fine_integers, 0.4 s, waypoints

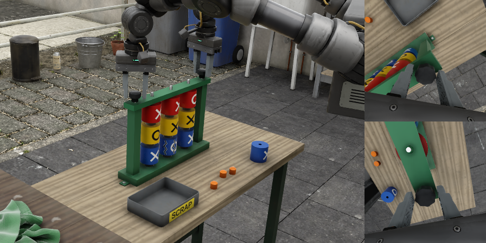R 561 -42 281, 0 0 -100, 92 -38 0, 41. L 656 272 280, 0 0 -100, 90 43 0, 41. Base. Camera 56 1536 783, 31 -87 -38, -93 -36 6
56080,-4227,28064,26105,17475,-49,4129,65619,27235,27972,16811,26516,-47,4129,0,0,0

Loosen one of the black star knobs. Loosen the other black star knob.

56060,-4216,28016,31169,4180,-19,4129,65582,27275,27968,26794,16390,-78,4129,-12,0,1
